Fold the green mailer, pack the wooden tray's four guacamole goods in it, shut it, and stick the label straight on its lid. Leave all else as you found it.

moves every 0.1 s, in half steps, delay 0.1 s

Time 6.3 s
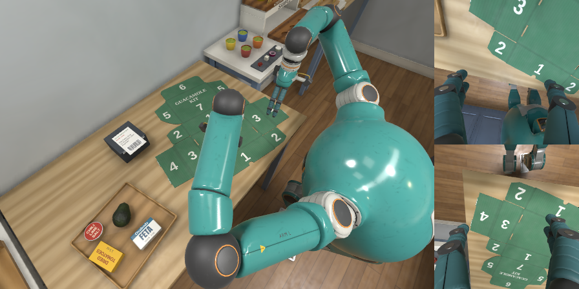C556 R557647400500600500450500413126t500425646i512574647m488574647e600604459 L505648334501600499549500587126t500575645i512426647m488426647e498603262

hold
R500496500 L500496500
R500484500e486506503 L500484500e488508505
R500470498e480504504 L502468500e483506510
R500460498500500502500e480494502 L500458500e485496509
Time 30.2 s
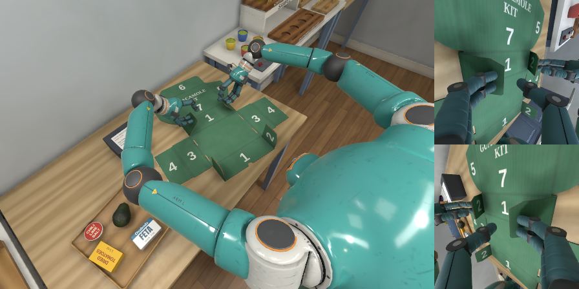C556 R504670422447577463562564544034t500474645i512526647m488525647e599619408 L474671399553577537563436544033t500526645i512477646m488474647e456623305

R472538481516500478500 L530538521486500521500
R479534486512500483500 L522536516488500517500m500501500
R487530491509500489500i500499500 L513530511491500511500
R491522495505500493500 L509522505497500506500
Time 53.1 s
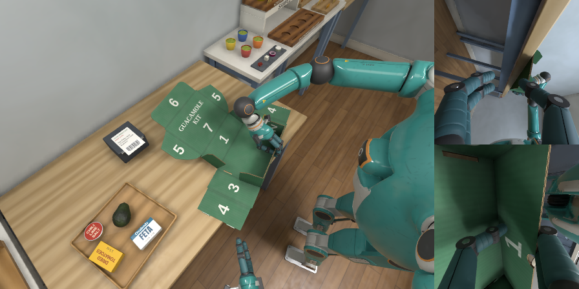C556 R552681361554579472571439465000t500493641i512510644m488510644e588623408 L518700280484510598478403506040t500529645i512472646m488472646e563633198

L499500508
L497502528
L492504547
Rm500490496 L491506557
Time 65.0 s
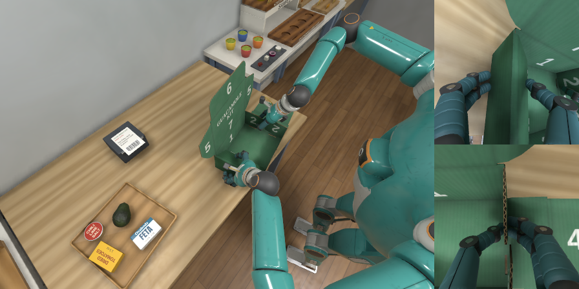C556 R541680396458588521548501588000t500493644i512507645m488507647e611602436 L511679343462576552546467583054t500538645i512467647m488467646e529627239

L483498514448490543500t500491499i500506499m500505499
Rm500479488 L483508512479494528500t500491499i500506499m500505499
L484514503513496511500t500495500i500503500m500503500
L489514495542496498500t500496500i500503500m500503500
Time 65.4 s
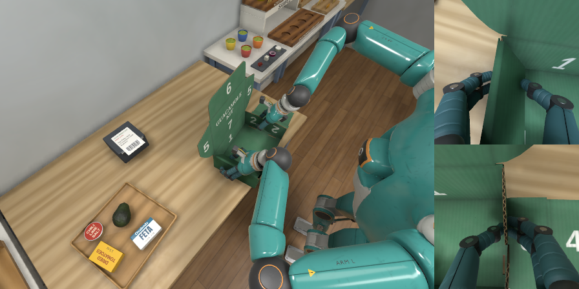C556 R541680396458588521548502588000t500493644i512507645m488507647e611602436 L508680345443573536546492588042t500531644i512473646m488471646e527629251

L493510495532498497500t500496500i500503500m500505500
L498504500499500506500t500494500i500503500m500506500
L501500506477500514500t500493499i500504499m500506499
L503500506469498517500t500492499i500504500m500508499
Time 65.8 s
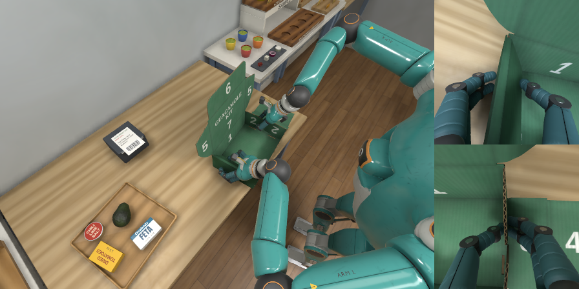C556 R541680396458588521548501588000t500493644i512507645m488507647e611602436 L507680345439569540546489588038t500528645i512475646m488472646e528631249

L502500504469500515500t500492499i500507499m500510498
L502498502475500512500t500493499i500508499m500511498
L500498502t500492498i500509498m500510498
L498498500500500498500t500492498i500510498m500510498
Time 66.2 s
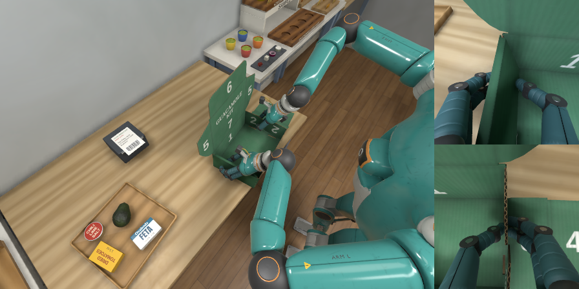C556 R541680396458588521548501588000t500493644i512507645m488507647e611602436 L507680344433569528546509589026t500523644i512479645m488479646e527630257

L498498496509500493500t500491498i500510498m500509498
L497498494515500493500t500490497i500510497m500510497
L497498494519500490500t500489497i500509498m500510498e503494466
L497496494519500490500t500488496i500509497m500511497
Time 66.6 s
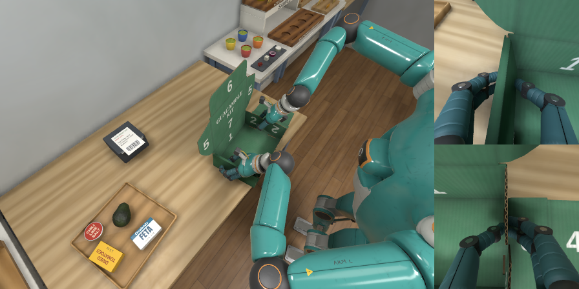C556 R541680396458588521548501588000t500493644i512507645m488507647e611602436 L507680344437569535546497589020t500521644i512484645m488482645e527630251

L495496492521500490500t500487496i500509498m500511497
L495498490521500488500t500485495i500509497m500513496
L495498492519500490500t500484494i500509497
Ri500486494m500478487 L495498494517500492500t500483493i500509497m500515495
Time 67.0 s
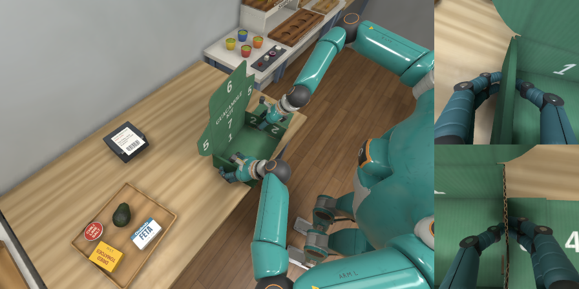C556 R541680396458588521548502588000t500493644i512507645m488507647e611602436 L506679342442569544545481588019t500520645i512486645m488482646e529630244

Lt500482493i500510497m500516495
L498498498506500499500t500481492m500517494
Lt500480492i500510497m500518494
Lt500480491i500511496m500519493
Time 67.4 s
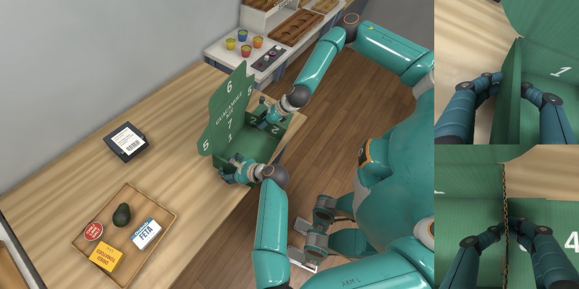C556 R541680396458588521548502588000t500493644i512507645m488507647e611602436 L506679342444568547544477587015t500518644i512488645m488483646e529630241

hold
Lt500479490i500512495m500520492
hold
hold
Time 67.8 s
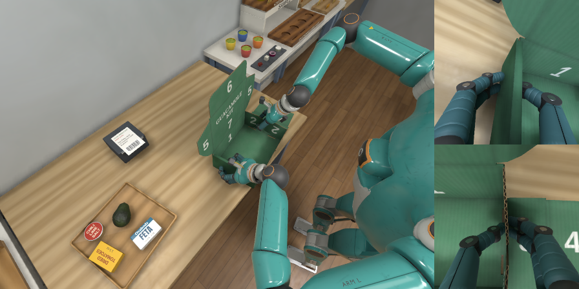C556 R541680396458588521548501588000t500493644i512507645m488507647e611602436 L506679342444568547544477587013t500517644i512489645m488484645e529630241

hold
hold
hold
L500502502500500500500t500481491
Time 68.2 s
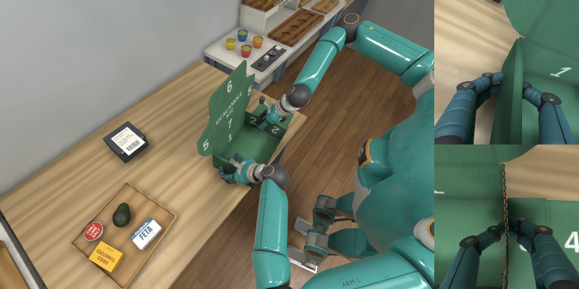C556 R541680396458588521548501588000t500493644i512507645m488507647e611602436 L506679342444568547544477587012t500516644i512489645m488484645e529630241

L494502503494504505500t500491496i500505498m500510497
L490502505487506509500t500501500i500499500m500500501
L487502507483506512500t500502500m500498500
Ri500487495 L487504507481506512500i500499500
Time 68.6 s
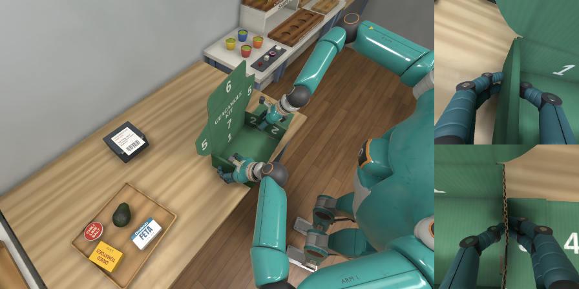C556 R541680396458588521548501588000t500493644i512507645m488507647e611602436 L504679342442569544548484586015t500518644i512488645m488484646e529629243

L487504507481506510500
L488504505481504510500t500499500m500501500
L492504503481502512500m500501500
L498502502481500512500i500502499
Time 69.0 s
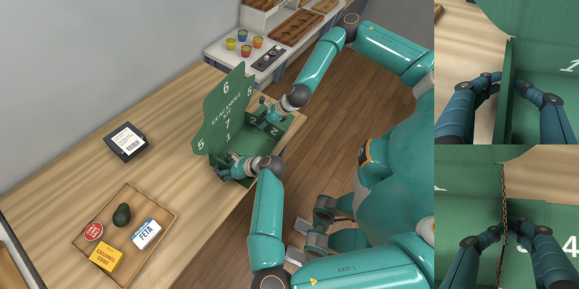C556 R541680396458588521548501588000t500493644i512507645m488507647e611602436 L502680343437569536552503585017t500519645i512486646m488483646e527627250

L500502502481500512500t500498499
Rm500477486 L500504502483500510500t500502501i500498501m500502501
L500504500492500505500m500503501
L498502500506500497500
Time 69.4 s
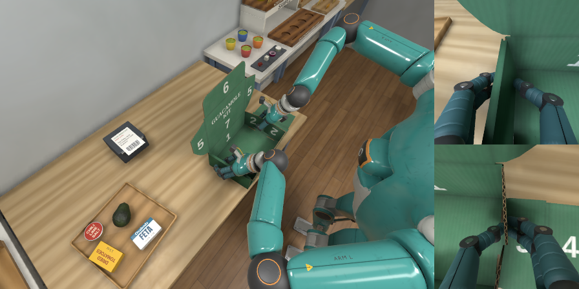C556 R541680396458588521548501588000t500493644i512507645m488507647e611602436 L502680344433569528552516584019t500521645i512484646m488485646e526627255

L498500498515500491500m500504500
L498500496519500488500m500505500
L498498498521500486500t500498500m500501500
L498498498523500486500t500489496i500507497m500506497
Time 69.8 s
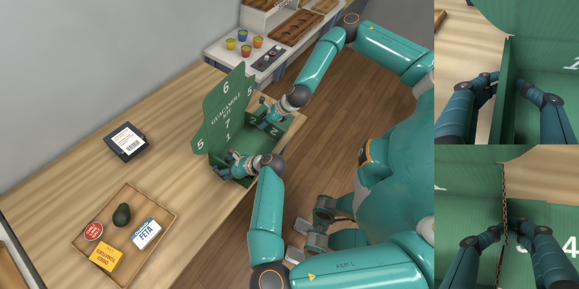C556 R541680396458588521548501588000t500493644i512507645m488507647e611602436 L501680343439570537552500585020t500523646i512484647m488486647e527628249

L498498498523500486500t500479492i500514495m500513494
L498498498521500488500t500475488i500518492m500519491e509496467
L498498500515500493500i500514494m500519491
Lt500478490m500520491
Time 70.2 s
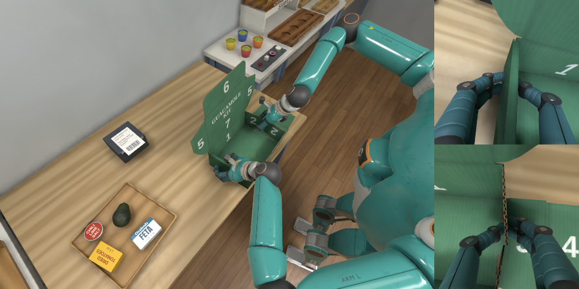C556 R541680396458588521548501588000t500493644i512507645m488507647e611601436 L501680343444568547551483584008t500515644i512492644m488488645e529628242

Lt500481491i500511496
hold
Lt500484492m500519492
hold
L502498504498502500500t500486494i500508497m500515495
L502500504491504507500t500489495i500506498m500512496
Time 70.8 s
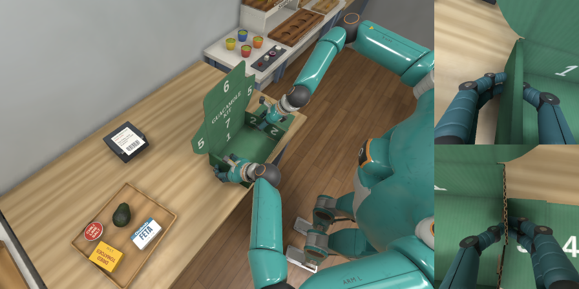C556 R541680396458588521548501588000t500493644i512507645m488507647e611602436 L501680343445569547551483584004t500513643i512493643m488489645e529627242

L502502504481506514500t500491497i500504499m500510497
L500504502477508516500t500493497i500503499
Ri500488496m500476485 L500506502477508514500t500494498i500503499
L500510502485506511500m500507497
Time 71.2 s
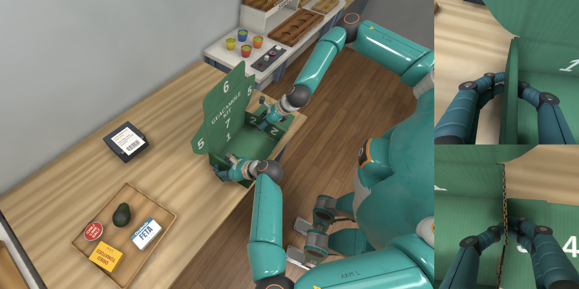C556 R541680396458588521548501588000t500493644i512507645m488507647e611601436 L501680343440569541556499583005t500514644i512492644m488491645e527626247

L502518502495502509500t500496498i500503499m500505498
L502524502499500508500t500495498
L502530500501500506500
L502532500i500502499m500504499
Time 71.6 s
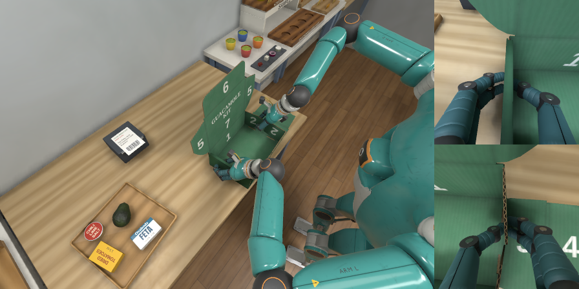C556 R541680396458588521548501588000t500493644i512507646m488507647e611602436 L501681343438568539557506582005t500514644i512491645m488492645e527627248

hold
hold
hold
L500530498503500508500t500496498m500504498
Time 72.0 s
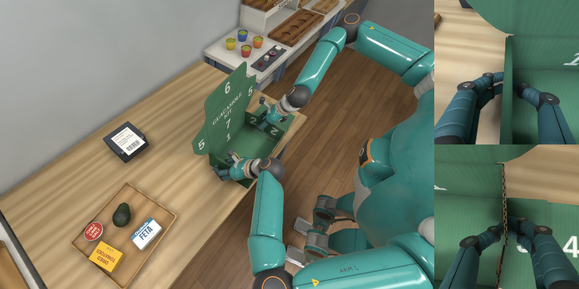C556 R541680396458588521548501588000t500493644i512507646m488507647e611602436 L501681343439569539558506581005t500513644i512490645m488491646e527627248

L500532498505500510500
L500534498
L500534498505498510500t500496499m500504499
Lt500499500i500501500m500502500
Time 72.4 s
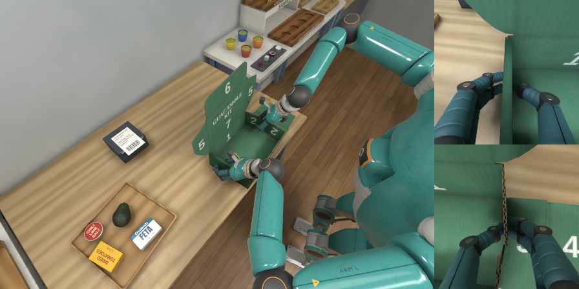C556 R541680396458588521548501588000t500493644i512507646m488507647e611602436 L501681343438568539558506581006t500513644i512490645m488491645e527627248

Lt500501500i500499500m500499500
Lt500502500i500498500m500498500
L500534498t500504500i500497500m500497500
Lt500505500i500496500m500496500
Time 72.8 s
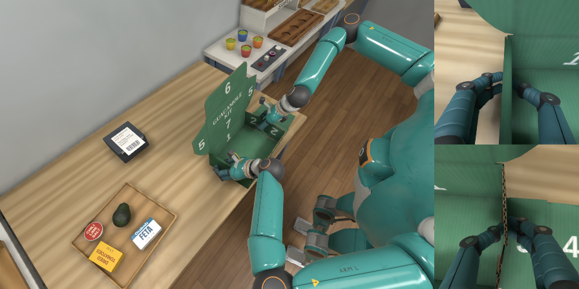C556 R541680396458588521548501588000t500493644i512507646m488507647e611602436 L501681343439569539558506581010t500515644i512488645m488488646e527627248

Lt500506501i500493501m500491501
Li500493501
Lt500503501i500494501
Lt500502501m500497500
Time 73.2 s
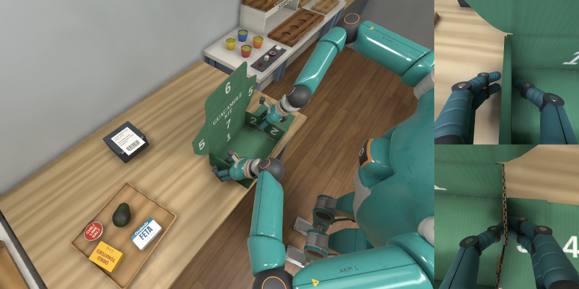C556 R541680396458588521548501588000t500493644i512507646m488507647e611602436 L501681343439569539558505581023t500521645i512481646m488480646e527627248

Lm500498500
hold
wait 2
L500534498e504522502
L502536502e494488517
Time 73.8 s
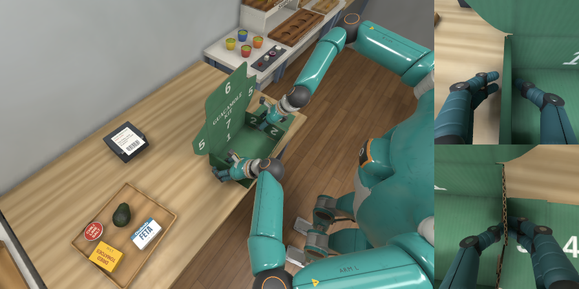C556 R541680396458588521548501588000t500493644i512507646m488507647e611602436 L501681343439569539558505581026t500522645i512479646m488479647e527626248

Rt500520489m500475484 L502540500505500514500e485454532
L502542500e482436546
L497544494503496514500e487440555
L495544492e494478541
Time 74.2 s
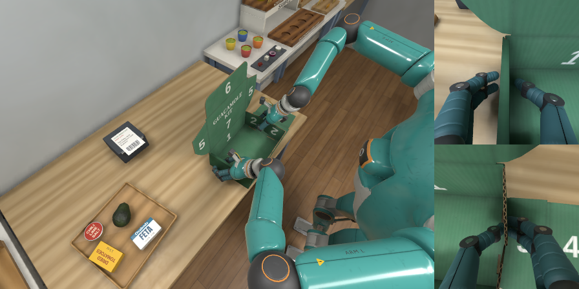C556 R541680396459588521548501588000t500493644i512507646m488507647e611602436 L501681344439568541559506580026t500522645i512479646m488479647e523606256

hold
hold
hold
hold
R498502502 L497532494505496506500t500496500i500503500m500504500
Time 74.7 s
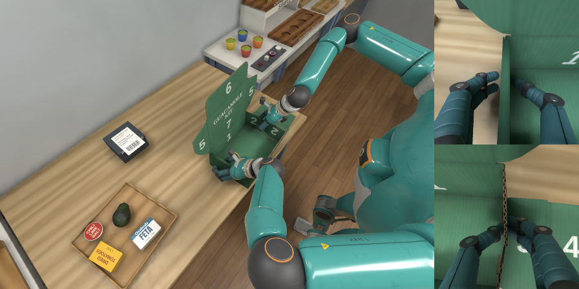C556 R542680396459589521548501588000t500493644i512507646m488507647e611602436 L501681344438568540559506580026t500522645i512479646m488479647e523603258

R498502500 L498522496506496499500t500495500i500504500m500505500
R498500500 L496508498506496499500t500495500
R500498500 L496496500506496499500t500496500i500504500m500505500
L496494502506498501500t500499500i500500501m500501500
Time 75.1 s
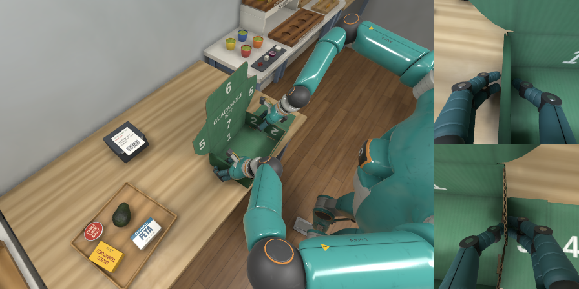C556 R541680396459589521548501588000t500493644i512507646m488506647e611602436 L502681343443572540558501581017t500517645i512483646m488483647e523602257

Lt500494498i500504499m500505499
L500502500t500499500i500502500m500501500
Lt500496499i500503499m500503499
R500504500 L500504500500500500500t500499501i500502501m500502501
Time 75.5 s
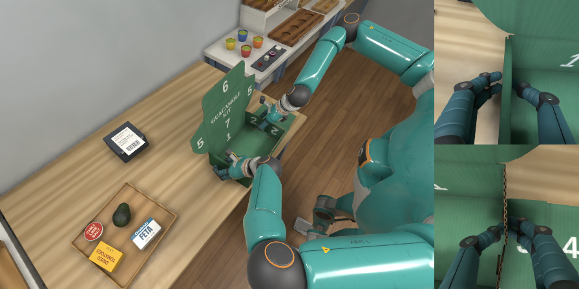C556 R541680396459589521548501588000t500493644i512507646m488506646e611601436 L501680344442571541558500582011t500514645i512485646m488486646e523602256

Lt500497501i500504501m500504501
Lt500497501m500499501
Lt500501500i500505500
Lt500493497i500506497m500507497
Lt500484492i500513494m500515494
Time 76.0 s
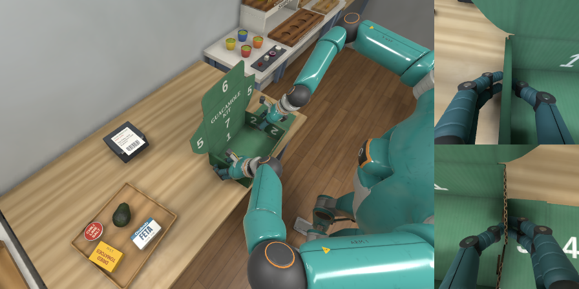C556 R541680396459589521548501588000t500493644i512507646m488506646e611601436 L501680344442571541558500582008t500513646i512488648m488486647e523602256

Lt500476487i500518491m500520491
hold
Li500518492
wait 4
L502504500
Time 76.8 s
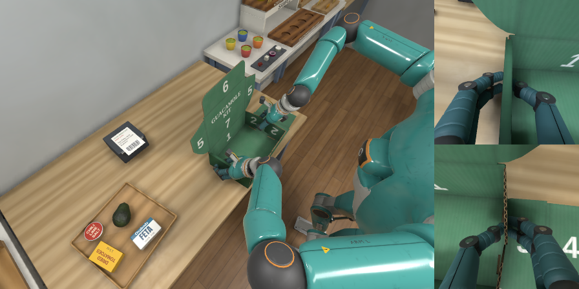C556 R541680396459589521548501588000t500493644i512507646m488506646e611601436 L501680344442571541558500582003t500510645i512489646m488489646e523602256

hold
hold
hold
B499501499
B498506493
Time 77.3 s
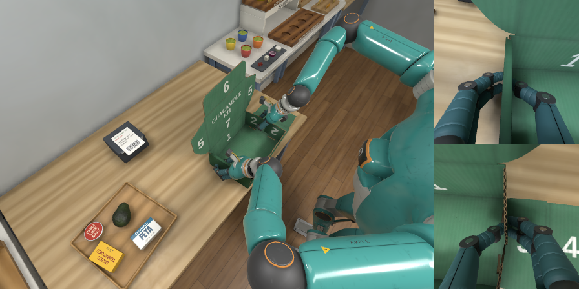C556 R542680396459589521548501588000t500493644i512507646m488506646e611601436 L501680344442571541558500582003t500510644i512489646m488489646e523602256

B497514485
B495521478
B493526472
B492530468
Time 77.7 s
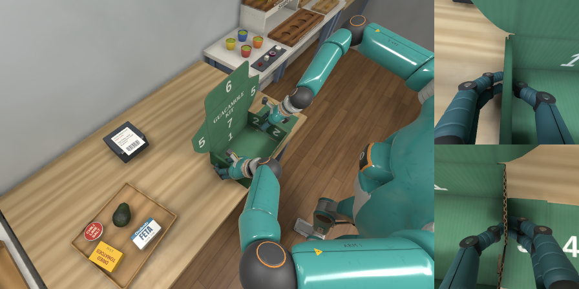C556 R545680394460589524553501585000t500493644i512507646m488506646e617601429 L502680344445571544563500578003t500510644i512489646m488489646e518602256

B492533465
B492533464
B492532465
B493530468
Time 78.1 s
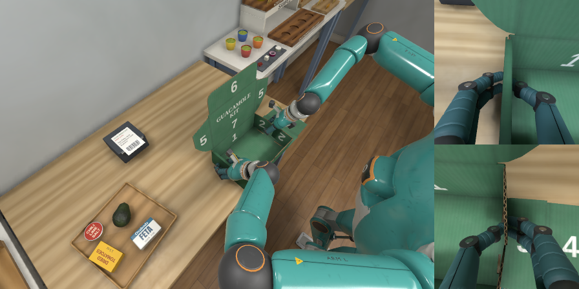C556 R551680389463589528562501579000t500493644i512507646m488506646e626601417 L502680345450571550571500571003t500510644i512489646m488489646e509602255

B494526472
B495521477
B496514485
B498507492
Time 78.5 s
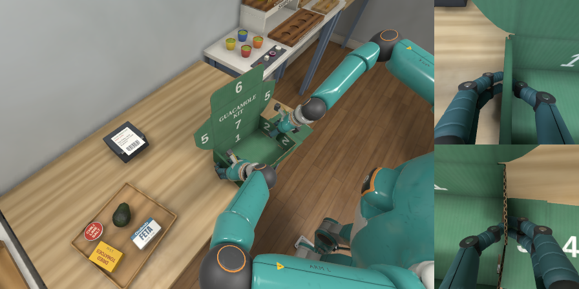C556 R554680386465589530567501574000t500493644i512507646m488506646e631602409 L503680345453571553575500566003t500510644i512489646m488489646e503602255

hold
hold
hold
hold
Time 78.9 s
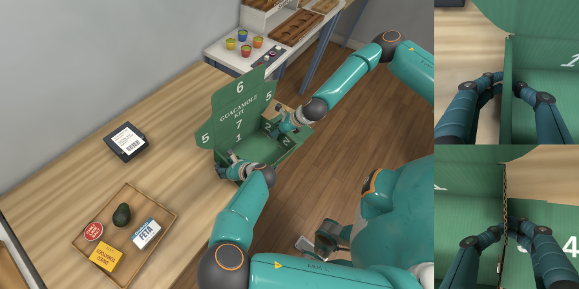C556 R555680386465589530568501574000t500493644i512507646m488506646e632601409 L503680345454571553576500565003t500510644i512489646m488489646e503602255

R500500500500500500500t500519490m500477487 L500500500t500480489m500518492
Rt500509496i500494498m500488494 Lt500490496i500509497m500509497
Rt500499500i500500501m500501500 Lt500501500i500500501m500499500
Rt500498500i500502500m500502500 Lt500502500i500498500m500498500
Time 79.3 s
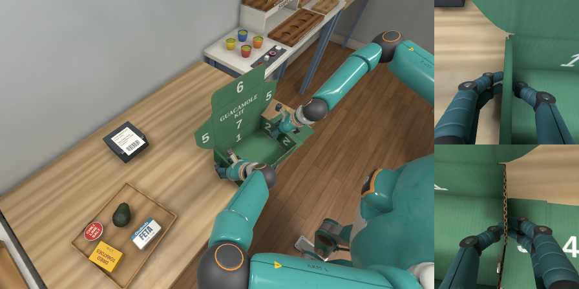C556 R555680386465589531568501574000t500492645i512508647m488507647e632601409 L503680345454571553576500565005t500511645i512489647m488488647e503602255

Rt500498500i500503500m500503500 Lt500502500i500497500m500497500
Rt500497499i500504499m500503499 Lt500503499i500496499m500497499
Rt500492500i500508500m500508500 Lt500503500m500497500
hold
